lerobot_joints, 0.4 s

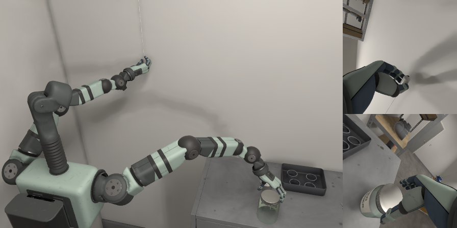R joints 127 46 -25 51 39 -33 24, 366 -760 149, 0 1 -100, -28 -96 -1, 81, tips 13 -10 103, 18 89 104, 3 90 105, -11 90 102. L joints 137 -13 33 52 2 18 -112, 722 -99 556, 95 16 26, -17 99 0, 12, tips 11 -28 104, 18 -53 105, 3 -52 105, -10 -47 102. Torso joints 800. Camera -638 -660 1142, 81 26 -53, 28 -96 -5
{"right_j1.pos": 126.6, "right_j2.pos": 45.7, "right_j3.pos": -25.1, "right_j4.pos": 51.1, "right_j5.pos": 39.2, "right_j6.pos": -33.0, "right_j7.pos": 24.1, "right_grip.pos": 100, "right_thumb_x.pos": 12.5, "right_thumb_y.pos": -10.4, "right_thumb_z.pos": 103.3, "right_index_x.pos": 17.7, "right_index_y.pos": 89.0, "right_index_z.pos": 104.3, "right_middle_x.pos": 3.3, "right_middle_y.pos": 89.6, "right_middle_z.pos": 105.3, "right_ring_x.pos": -10.5, "right_ring_y.pos": 89.9, "right_ring_z.pos": 102.2, "left_j1.pos": 136.8, "left_j2.pos": -13.5, "left_j3.pos": 32.7, "left_j4.pos": 51.8, "left_j5.pos": 1.8, "left_j6.pos": 18.1, "left_j7.pos": -112.1, "left_grip.pos": 15, "left_thumb_x.pos": 11.3, "left_thumb_y.pos": -27.7, "left_thumb_z.pos": 103.9, "left_index_x.pos": 17.6, "left_index_y.pos": -52.6, "left_index_z.pos": 105.4, "left_middle_x.pos": 3.0, "left_middle_y.pos": -52.0, "left_middle_z.pos": 105.3, "left_ring_x.pos": -10.2, "left_ring_y.pos": -46.6, "left_ring_z.pos": 102.2, "t1.pos": 800.0}

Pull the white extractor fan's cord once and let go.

{"right_j1.pos": 124.5, "right_j2.pos": 46.6, "right_j3.pos": -23.5, "right_j4.pos": 51.4, "right_j5.pos": 38.3, "right_j6.pos": -31.3, "right_j7.pos": 25.6, "right_grip.pos": 98, "right_thumb_x.pos": 12.6, "right_thumb_y.pos": -5.4, "right_thumb_z.pos": 104.5, "right_index_x.pos": 17.7, "right_index_y.pos": 83.6, "right_index_z.pos": 105.4, "right_middle_x.pos": 3.3, "right_middle_y.pos": 84.5, "right_middle_z.pos": 105.3, "right_ring_x.pos": -10.5, "right_ring_y.pos": 84.1, "right_ring_z.pos": 102.2, "left_j1.pos": 136.8, "left_j2.pos": -13.6, "left_j3.pos": 32.6, "left_j4.pos": 51.0, "left_j5.pos": 1.9, "left_j6.pos": 17.0, "left_j7.pos": -112.0, "left_grip.pos": 18, "left_thumb_x.pos": 11.8, "left_thumb_y.pos": -26.6, "left_thumb_z.pos": 103.8, "left_index_x.pos": 17.6, "left_index_y.pos": -55.1, "left_index_z.pos": 105.5, "left_middle_x.pos": 2.7, "left_middle_y.pos": -54.3, "left_middle_z.pos": 105.4, "left_ring_x.pos": -10.2, "left_ring_y.pos": -49.6, "left_ring_z.pos": 102.2, "t1.pos": 799.8}
